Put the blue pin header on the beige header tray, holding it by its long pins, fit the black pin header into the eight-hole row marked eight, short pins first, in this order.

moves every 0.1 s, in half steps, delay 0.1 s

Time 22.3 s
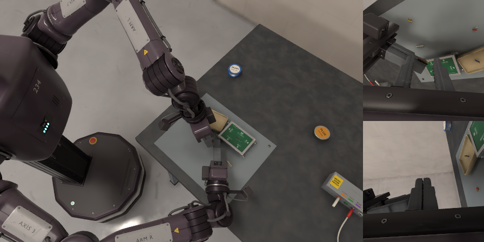C564 R523681320505502600493600499000e436656243 L516676318529593478470531590030e455598397

R493504501514502576500e520518548 L499494499453442527500
R493504504514502576500e521512550 L500492500455442528500
R490504504514500579500e523506551 L501492499455442528500
R489502503513500569500e517504540 L501494499459448524500
R489500503510500552500 L501494499469460517500
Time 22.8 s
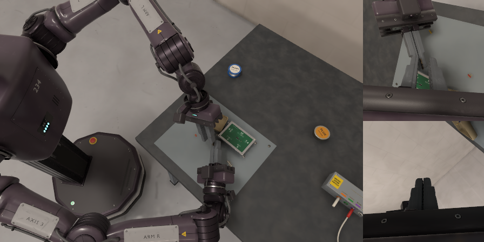C564 R523682321509494599426566511000e439661253 L516675318525584453420546539016e458611414

R490498501506500534500 L499494499480476511500
R492498500503500514500 L497498500492490506500
R493498501
hold
hold
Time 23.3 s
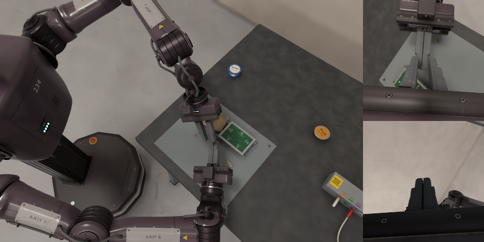C564 R522683321512491599410542514000e439663256 L517674318529578445410542514016e457617420

hold
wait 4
R492496500 L497498497
hold
hold
hold
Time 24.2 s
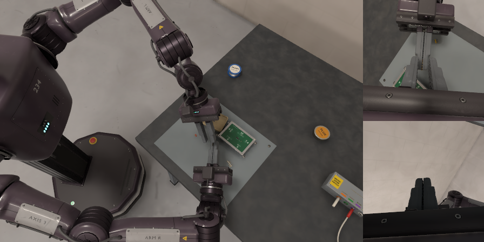C564 R522683320512492599411543514000e439663255 L517674317528578445410542514016e457617420

L501506499
L504512496
L506514494499500499500
L506512497
L504510499
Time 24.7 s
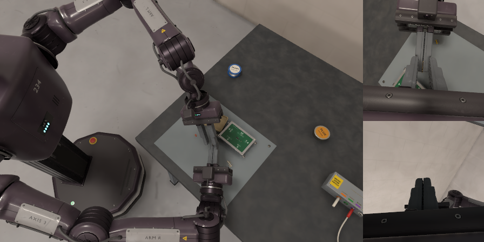C564 R522683320512492599411543514000e439663255 L518677316529578444411543514016e458618419

L501506499
hold
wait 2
L499498501500500500484
hold
hold
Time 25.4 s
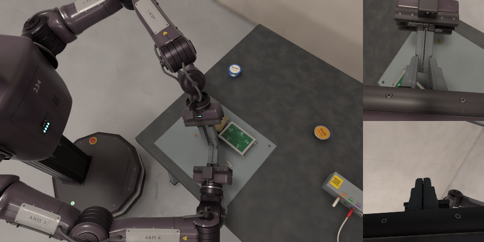C564 R521683321512492599411543514000e439663255 L519678316529578444411543514016e458619419

hold
hold
hold
hold
hold
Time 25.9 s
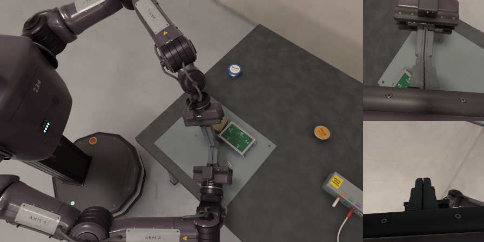C564 R522683321512492599411543514000e439663255 L519678316529578444411543514000e458619419

R493496501500500500515
hold
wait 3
R494498503
R493498499500500500540 L497498506
R492498489500500500540 L496494516
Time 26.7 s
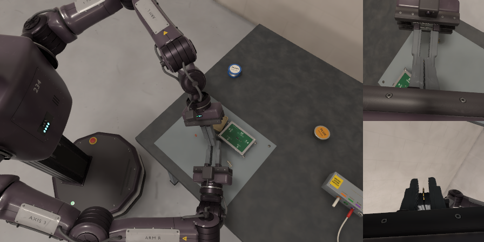C564 R521683321512492599411543514015e439663255 L519678316529578444411543514000e458619419

R490500470500500500540 L503496528499492504500
R487502450500500500540 L514504537497478511500
R486500432497502500540 L527520535494464517500
R485498419493502501540 L535534527493452521500e508516489
R483498418493502501540 L538540521493446524500
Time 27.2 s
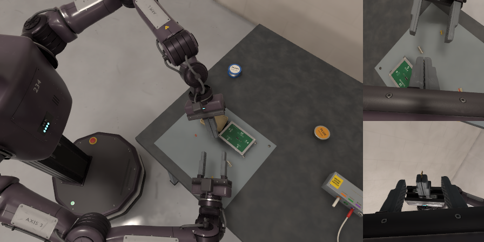C564 R520683310512492599411543514055e438661250 L523680324531579447407536498000e457621422

R483496426493504501538 L537540520494444525500
R486496446493504501500 L538538521494446525500
R490496467494502500500 L537540523493446524500
R493498484 L535542521491448523500
L531546520493452521500
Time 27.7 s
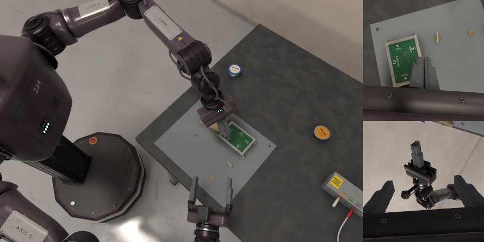C564 R518683291515499599411542514100e434656241 L534692330536584460416511448000e461627416

R494496503 L521546516496466516500
L507542507499484507500e507518479
L499530501e504512487
L497518500e501506493
L499512501e501504493
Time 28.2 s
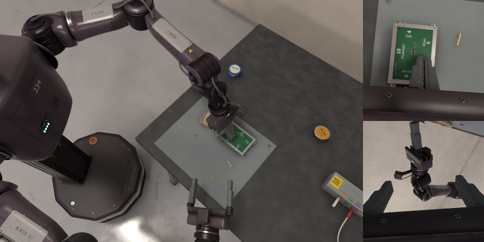C564 R518683290515499599411543514100e434655241 L539704333536587466432499427000e463632411

L497502500e503508492
Le503506492
hold
hold
hold
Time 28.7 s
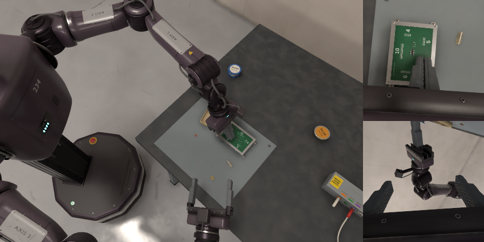C564 R518683291515499599411543514100e434655241 L539705333536587466431500427000e463633411

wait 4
R496498504 L497498503
hold
hold
L499498501
hold
hold
L499502501
L499504501497500500500
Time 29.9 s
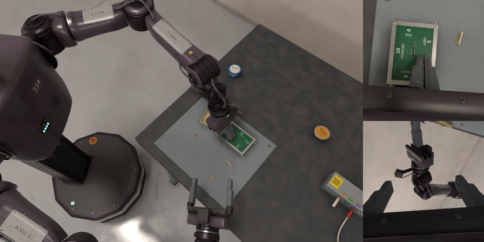C564 R518683291515499599411543514100e434655241 L539705333536587466431500427000e463633411

L500506500
L500504500
L497504500
hold
L499500501
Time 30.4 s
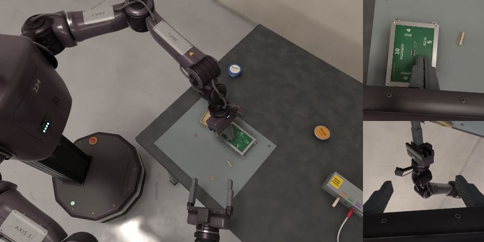C564 R518683291515499599411542514100e434655241 L539707333536587465431499427000e463634411

L499500501
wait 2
L499500501
L499502501
L499504501
L499504501
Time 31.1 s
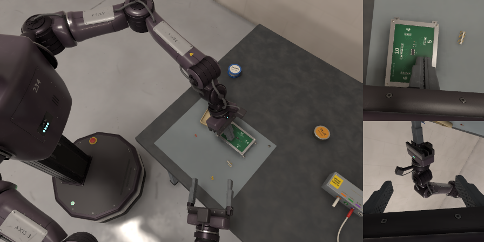C564 R518683291515499599411543514100e434655241 L539707333535587465431499427000e463634411

hold
hold
L499502501
L499500501500500500515
hold
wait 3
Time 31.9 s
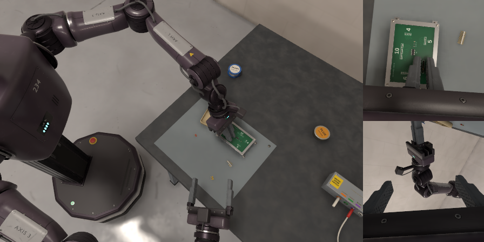C564 R518683291515499599411542514100e434655241 L539708333536587465431499427015e463635411

hold
L496496501
L497490503
L499480501
L497466500
L497454500500500500525
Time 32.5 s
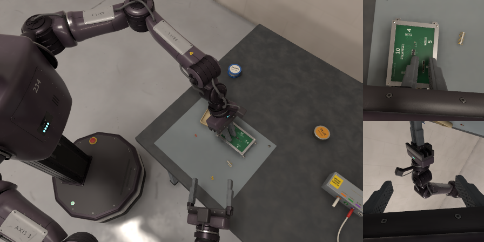C564 R518683291515499599411543514100e434655241 L539706333536587465431499427015e463634411

L499444501
L497440500
L497452500
L496472501e499484493
L499486501e500490492
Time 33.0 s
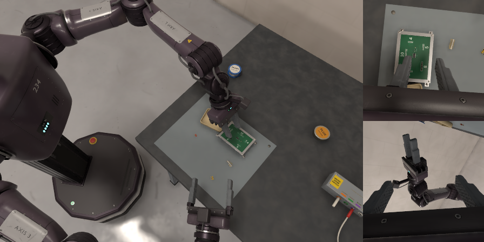C564 R518683291515499599411543514100e434655241 L539692333536587465431499427041e463628411

Le501500493
hold
hold
hold
hold
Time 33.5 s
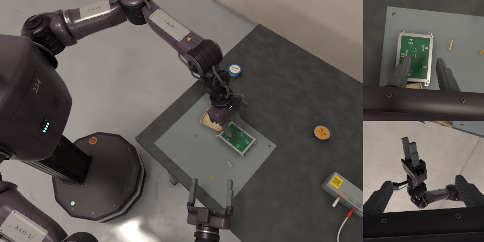C564 R518683291515499599411543514100e434655241 L539691333536587465431499427040e462627411

hold
hold
hold
hold
hold
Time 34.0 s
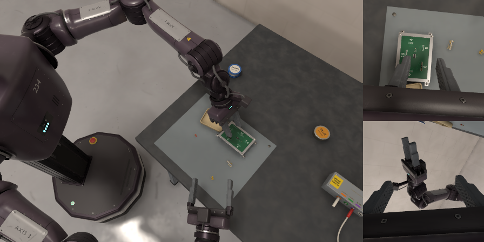C564 R518683291515499599411542514100e434655241 L539691333536587465431499427040e462627411

hold
hold
hold
hold
hold
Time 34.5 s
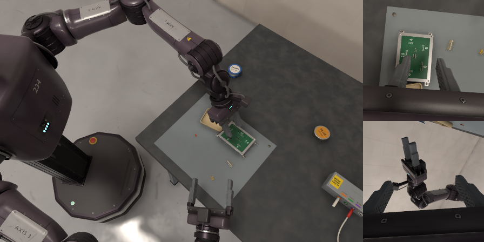C564 R518683291515499599411542514100e434655241 L539691333536587465431499427040e462627411

done
